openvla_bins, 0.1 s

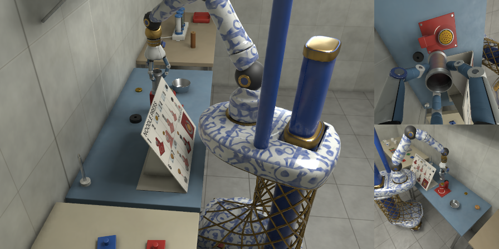R -140 -222 1526, 1 82 57, 64 43 -63, 41, tips 0 -24 146, 27 15 146, -26 15 146. Base. Camera 928, -1 -82 -58

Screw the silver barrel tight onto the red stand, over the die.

139 123 137 128 128 128 46 128 128 128 128 128 128 128 128 128 128 128 128
